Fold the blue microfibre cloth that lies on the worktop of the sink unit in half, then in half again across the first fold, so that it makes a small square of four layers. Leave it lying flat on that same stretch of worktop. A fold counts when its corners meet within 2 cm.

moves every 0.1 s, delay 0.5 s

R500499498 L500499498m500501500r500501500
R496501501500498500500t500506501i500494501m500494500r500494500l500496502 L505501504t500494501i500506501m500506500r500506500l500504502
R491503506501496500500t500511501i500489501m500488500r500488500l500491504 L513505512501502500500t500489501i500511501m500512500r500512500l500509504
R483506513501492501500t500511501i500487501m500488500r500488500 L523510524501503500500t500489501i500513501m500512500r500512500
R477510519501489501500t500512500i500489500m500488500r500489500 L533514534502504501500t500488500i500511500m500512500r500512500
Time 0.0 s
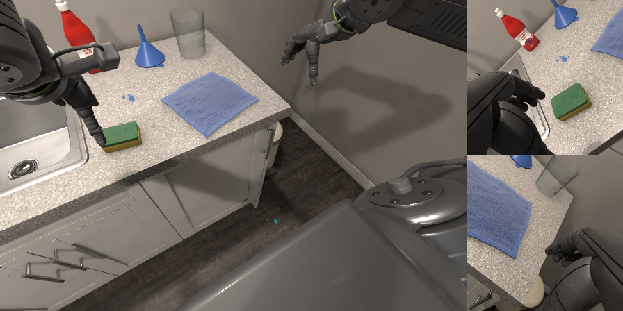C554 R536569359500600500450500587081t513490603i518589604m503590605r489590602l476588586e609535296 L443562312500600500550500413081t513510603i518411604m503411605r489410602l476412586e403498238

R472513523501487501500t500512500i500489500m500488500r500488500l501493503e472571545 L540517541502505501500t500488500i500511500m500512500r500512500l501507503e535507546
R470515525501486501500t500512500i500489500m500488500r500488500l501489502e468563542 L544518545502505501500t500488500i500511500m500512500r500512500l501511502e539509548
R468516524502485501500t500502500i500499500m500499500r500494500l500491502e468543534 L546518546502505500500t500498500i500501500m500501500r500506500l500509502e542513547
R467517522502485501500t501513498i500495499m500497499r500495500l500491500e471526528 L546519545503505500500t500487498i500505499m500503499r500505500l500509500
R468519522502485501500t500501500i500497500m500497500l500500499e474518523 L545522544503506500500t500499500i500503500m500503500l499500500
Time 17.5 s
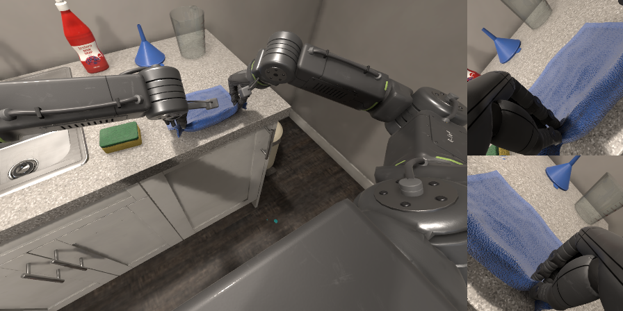C554 R502596363496600505439494579000t512531605i518544606m504543606r489538602l477540591e589570320 L467596344498600506528507404000t513469605i518457606m503459605r489462602l477460592e414537275

R475480535e469488523 L477481530
R471494541501498500500e463494523 L473495535
R471511541501498500500 L473513535
R473525538501498500500 L475527532
R477534531501498500500 L479535525
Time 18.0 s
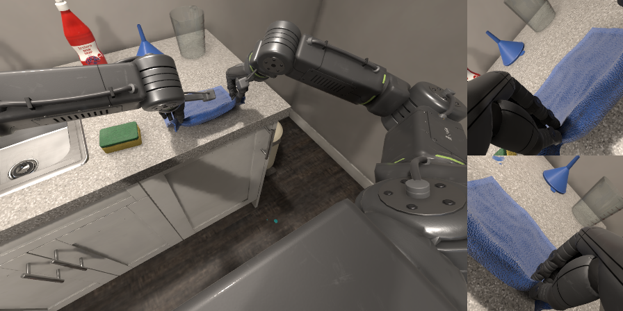C554 R499591367496600504438494578000t512531605i518544606m504543606r489538602l477540591e585568323 L464590348498600506528506404000t513469605i518457606m503459605r489462602l477460592e413535274

R483537524501498500500 L484537519
R488535516 L489534512
R492529510501499500500 L492528507e506516505
R495521506 L495520503
R498512502
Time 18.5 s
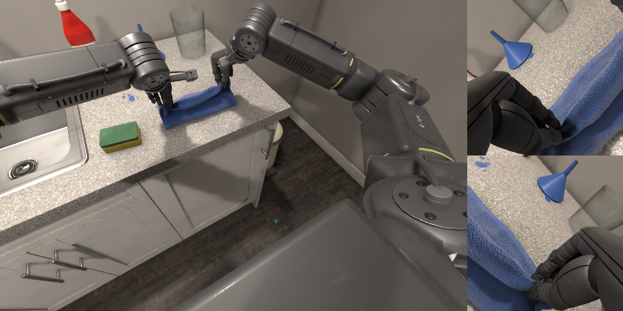C554 R489594382496600504436495576000t512531605i518544606m504543606r489538602l477540591e572569330 L455594361499600506529506404000t513469605i518457606m503459605r489462602l477460592e416540276

L499505499
R500502499
hold
hold
hold
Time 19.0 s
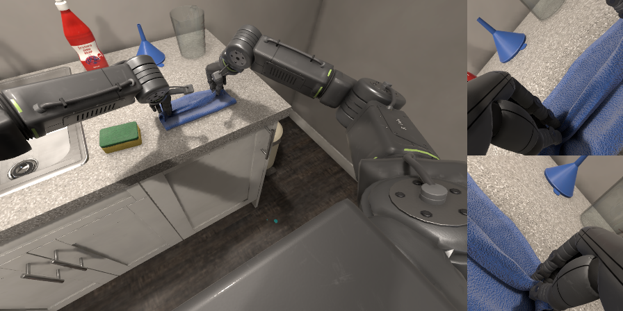C554 R485605387496600504435494575000t512531605i518544606m504543606r489538602l477540591e567573331 L452605365498600506529506404000t513469605i518457606m503458605r489462602l477460592e417546278

Re502487503
Re504475505
Re506465506
Re504463506
Re501463506
Re499464505
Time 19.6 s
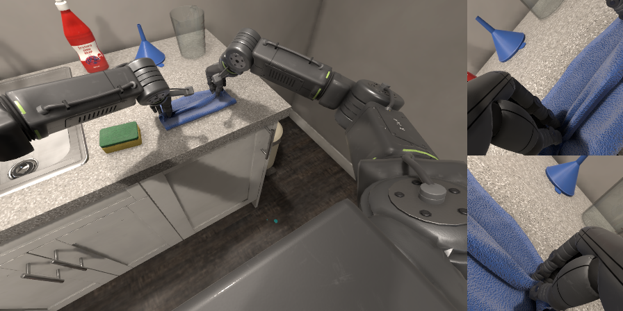C554 R485605387496600504434494575000t512531605i518544606m504543606r489538602l477540591e568573331 L452605365498600506529506404000t513469605i518457606m503458605r489462602l477460592e417546278

Re498463504
Re496463503 Le501500500
Re494462502
Re490461502
Rt505535480i498481491m500490495r500502501l499502501e490467501 L499499499t504466480i497521489m501509494r500498501l499498500
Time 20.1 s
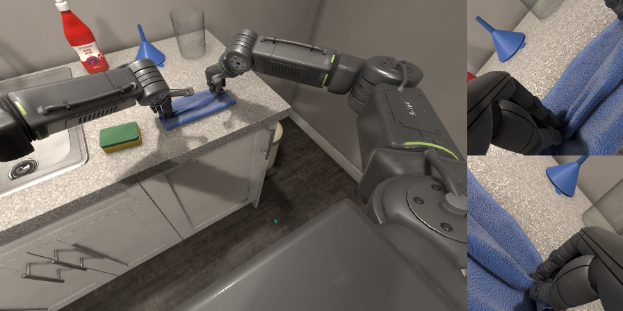C554 R485606387496600505434494575000t512531605i518544606m504543606r489538602l477540591e569559333 L452605365498600506529506404000t513469605i518457606m503458605r489462602l477460592e417547278

Rt502516492i499497497m499503498r499510501l497510502 Lt502484492i499504497m500496498r499488502l498492501
R500499500t501491499i500515500m499517500r499523501l499523501 L498500500t500508499i500485500m500481500r499479502l498477501
R499499501501500500500t500481500i500523500m500521500r500521500l501524500 L498500501t500519500i499480500m501477501r500474501l500475500
R498499503t501477500i500520499m500519500 L498499503501500500500t500523501i499482499m501480500r501484499
R497499504t500484500r501508499 L497498504t499516501i499487499m500490500r501491498
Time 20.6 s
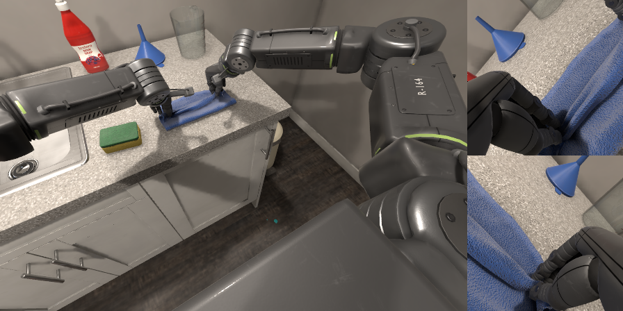C554 R485605387496600505434494575000t512531605i518544606m504543606r489538602l476540591e567544334 L452605365498600506529506404000t513469605i518457606m503458605r489461602l477460592e417546278

R496498505501500501500t500495500i500503500m500504500r501506499l501504499 L496497505502500501500t499506500i500495499l501496499
R494497507502500502500i500499500 L494497507502499501500
R493495509m500499500 L493496509503500501500t500499500
R492493512503500502500r500501500 L492494512503500501500m500501500
R491491513503500502500 L491491513504500501500
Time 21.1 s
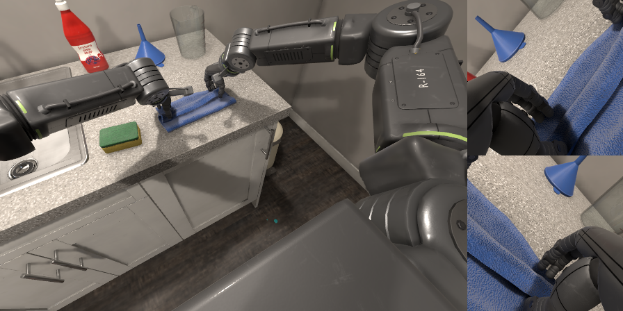C554 R485605388496600505435493575041t513513604i518566605m503565605r489562603l476566592e566542334 L452605366498600507529507404039t513487604i517436605m504434605r489436603l476434592e418546278

R491488514503500502500 L491488514504500501500
R492484512503499502500 L492482512
R493478510502497501500 L493473510
R496476506501492501500 L493465500e497492499
R498477503501486500500 L491460485500500500500e483486491
